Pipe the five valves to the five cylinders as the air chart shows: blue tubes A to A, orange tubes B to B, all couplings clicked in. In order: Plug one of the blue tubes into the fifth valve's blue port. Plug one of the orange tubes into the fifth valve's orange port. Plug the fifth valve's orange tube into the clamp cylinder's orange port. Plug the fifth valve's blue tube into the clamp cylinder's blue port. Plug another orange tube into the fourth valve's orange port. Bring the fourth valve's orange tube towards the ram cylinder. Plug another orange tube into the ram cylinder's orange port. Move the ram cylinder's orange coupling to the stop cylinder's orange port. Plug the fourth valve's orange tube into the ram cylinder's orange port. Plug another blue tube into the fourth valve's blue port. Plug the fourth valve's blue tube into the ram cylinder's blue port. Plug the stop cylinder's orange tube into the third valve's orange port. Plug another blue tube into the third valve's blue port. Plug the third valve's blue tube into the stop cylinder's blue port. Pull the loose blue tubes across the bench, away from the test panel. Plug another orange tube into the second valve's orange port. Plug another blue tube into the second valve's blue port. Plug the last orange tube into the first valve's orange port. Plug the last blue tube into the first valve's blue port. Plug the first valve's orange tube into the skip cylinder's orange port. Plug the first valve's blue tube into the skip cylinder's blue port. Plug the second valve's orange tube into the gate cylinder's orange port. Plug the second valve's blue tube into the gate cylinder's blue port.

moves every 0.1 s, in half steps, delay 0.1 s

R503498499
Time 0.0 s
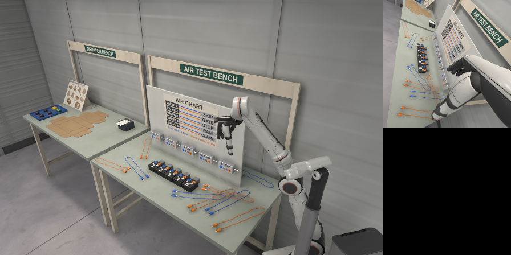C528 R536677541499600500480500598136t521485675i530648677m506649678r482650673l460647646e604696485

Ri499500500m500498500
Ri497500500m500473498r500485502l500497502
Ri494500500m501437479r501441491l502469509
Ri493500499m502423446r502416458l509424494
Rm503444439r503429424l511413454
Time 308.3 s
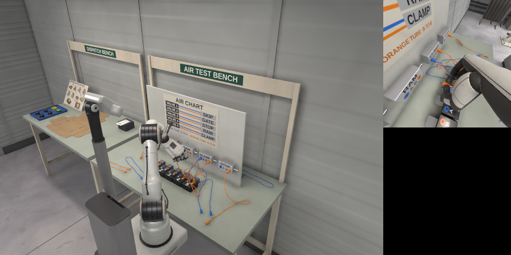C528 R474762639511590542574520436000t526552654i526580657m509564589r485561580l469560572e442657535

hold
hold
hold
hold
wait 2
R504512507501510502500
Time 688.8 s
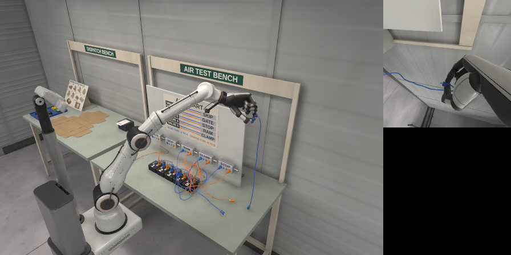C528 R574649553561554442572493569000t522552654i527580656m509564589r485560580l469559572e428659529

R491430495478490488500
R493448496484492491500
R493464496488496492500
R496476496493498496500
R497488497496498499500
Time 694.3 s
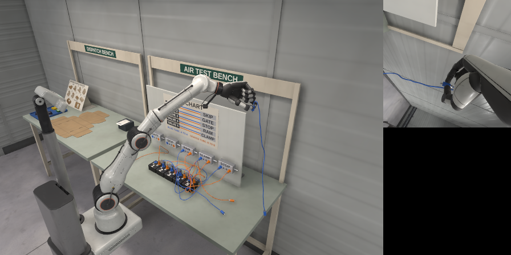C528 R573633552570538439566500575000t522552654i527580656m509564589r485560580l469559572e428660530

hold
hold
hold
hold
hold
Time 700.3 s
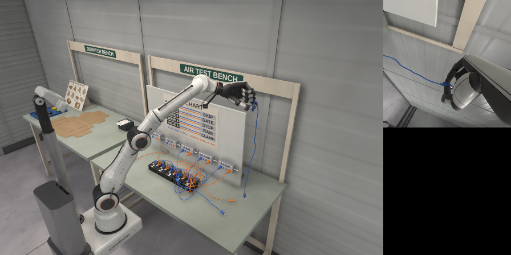C528 R573633552570538439566500575000t522552654i527580656m509564589r485560580l469559572e428660530

hold
hold
hold
hold
hold
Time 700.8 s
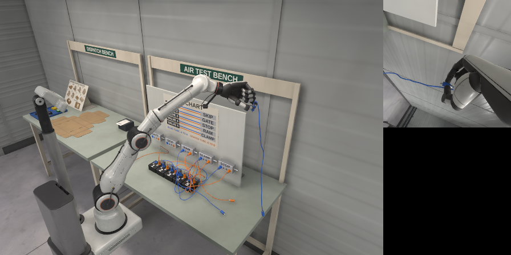C528 R573633552570538439566500575000t522552654i527580656m509564589r485560580l469559572e428660530

hold
hold
hold
hold
hold
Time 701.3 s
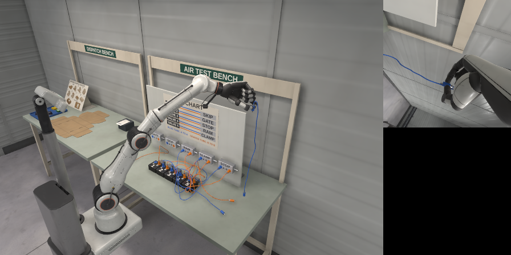C528 R573633552570538439566500575000t522552654i527580656m509564589r485560580l469559572e428660530

hold
hold
hold
hold
hold
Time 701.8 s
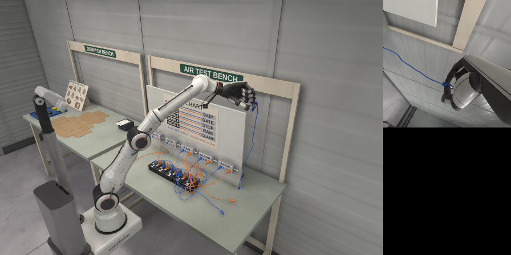C528 R573633552570538439566500575000t522552654i527580656m509564589r485560580l469559572e428660530

Rt506520490i503481489
hold
hold
hold
hold
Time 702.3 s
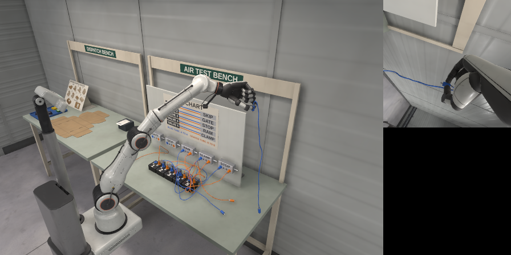C528 R573633552570538439566500575000t522552654i526580657m509564589r485560580l469559572e428660530

hold
hold
hold
hold
hold
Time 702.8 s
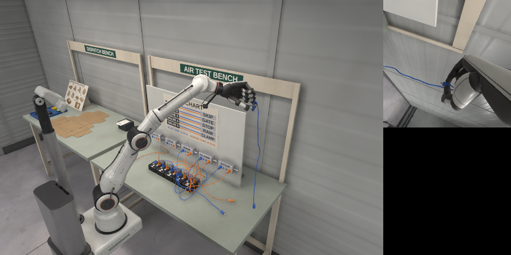C528 R573633552570538439566500575000t522552654i526580657m509564589r485560580l469559572e428660530

hold
hold
hold
hold
hold
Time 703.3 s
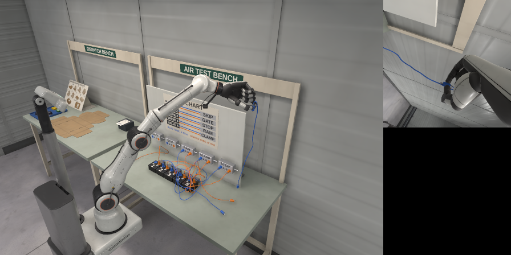C528 R573633552570538439566500575000t522552654i526580657m509564589r485560580l469559572e428660530

hold
hold
hold
hold
hold
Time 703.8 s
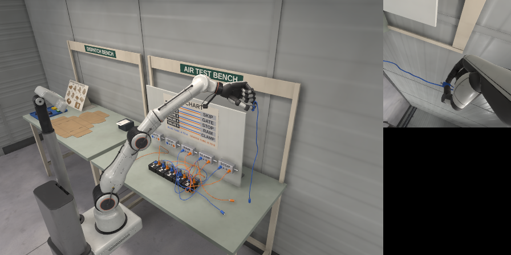C528 R573633552570538439566500575000t522552654i526580657m509564589r485560580l469559572e428660530

hold
hold
hold
hold
hold
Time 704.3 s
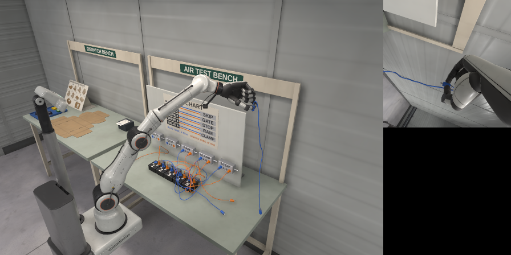C528 R573633552570538439566500575000t522552654i526580657m509564589r485560580l469559572e428660530

hold
hold
Rt504520490i504480488
hold
hold
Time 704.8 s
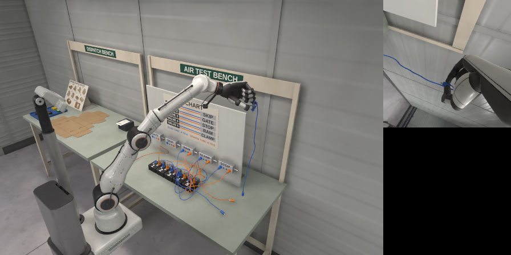C528 R573633552570538439566500575000t522552654i526580657m509564589r485560580l469559572e428660530

hold
hold
hold
hold
hold
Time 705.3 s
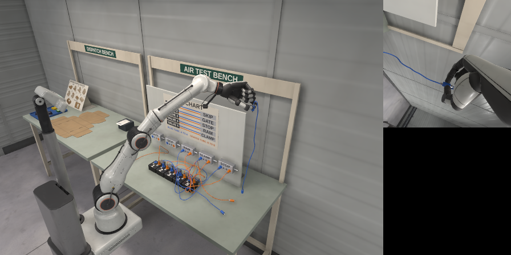C528 R573633552570538439566500575000t522552654i528580657m509564589r485560580l469559572e428660530

hold
hold
hold
hold
hold
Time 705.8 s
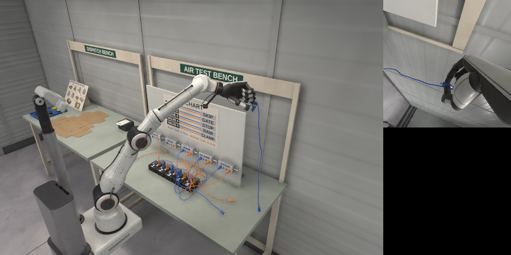C528 R573633552570538439566500575000t522552654i528580657m509564589r485560580l469559572e428660530

hold
hold
hold
hold
hold
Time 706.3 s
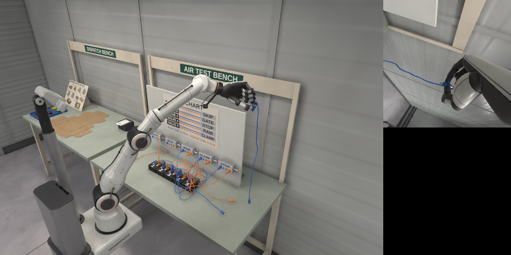C528 R573633552570538439566500575000t522552654i528580657m509564589r485560580l469559572e428660530

hold
hold
hold
hold
hold
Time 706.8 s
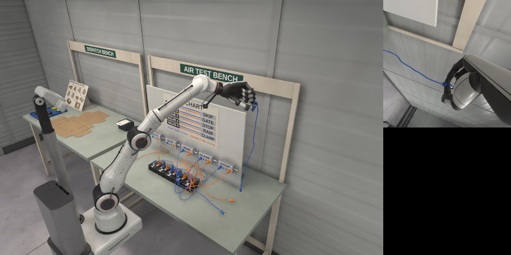C528 R573633552570538439566500575000t522552654i528580657m509564589r485560580l469559572e428660530

hold
hold
hold
hold
hold
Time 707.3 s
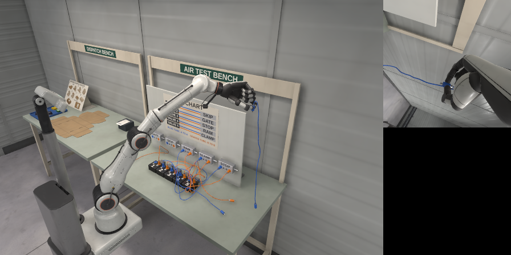C528 R573633552570538439566500575000t522552654i528580657m509564589r485560580l469559572e428660530

hold
hold
hold
hold
hold
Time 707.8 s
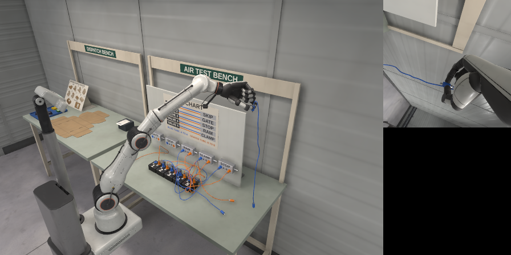C528 R573633552570538439566500575000t522552654i528580657m509564589r485560580l469559572e428660530

hold
hold
hold
hold
hold
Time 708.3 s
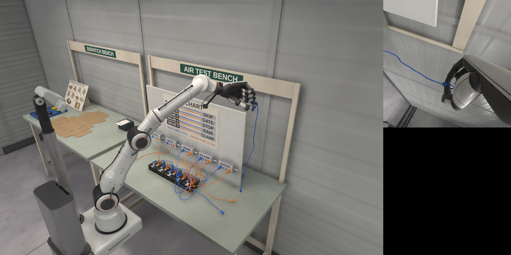C528 R573633552570538439566500575000t522552654i528580657m509564589r485560580l469559572e428660530

hold
hold
hold
hold
hold
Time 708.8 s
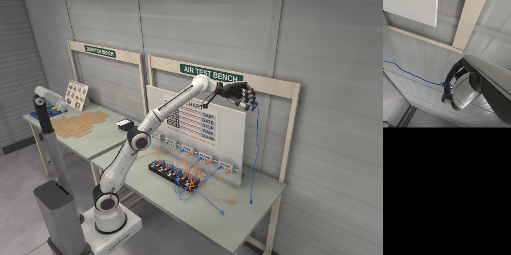C528 R573633552570538439566500575000t522552654i528580657m509564589r485560580l469559572e428660530

Rt506520489
hold
hold
hold
hold
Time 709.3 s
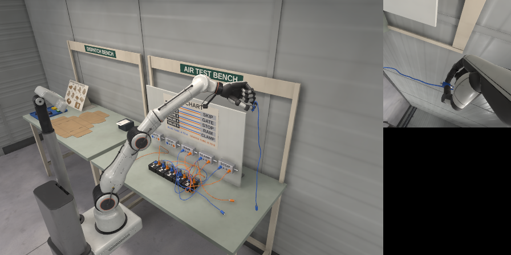C528 R573633552570538439566500575000t522552654i528580657m509564589r485560580l469559572e428660530

hold
hold
hold
hold
hold
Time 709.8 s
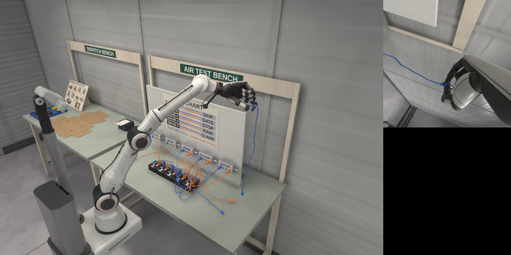C528 R573633552570538439566500575000t522552654i528580657m509564589r485560580l469559572e428660530

hold
hold
hold
hold
hold
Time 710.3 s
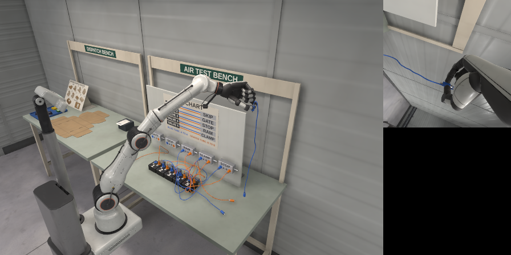C528 R573633552570538439566500575000t522552654i528580657m509564589r485560580l469559572e428660530

hold
hold
hold
hold
hold
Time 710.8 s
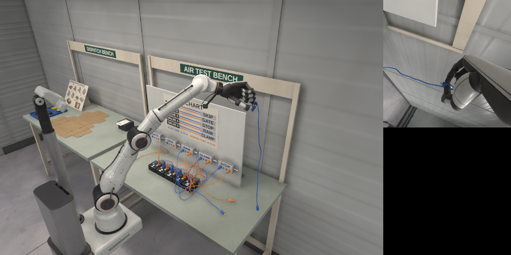C528 R573633552570538439566500575000t522552654i528580657m509564589r485560580l469559572e428660530

hold
hold
hold
hold
hold
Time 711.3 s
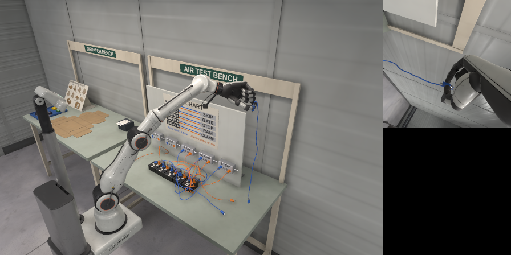C528 R573633552570538439566500575000t522552654i528580657m509564589r485560580l469559572e428660530

hold
hold
hold
hold
hold
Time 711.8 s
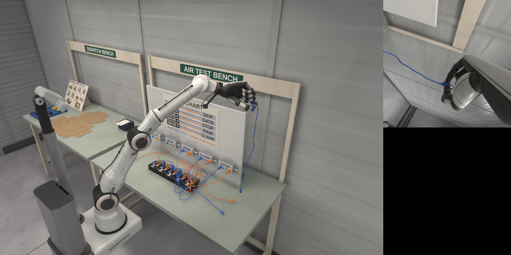C528 R573633552570538439566500575000t522552654i528580657m509564589r485560580l469559572e428660530

hold
hold
hold
hold
hold
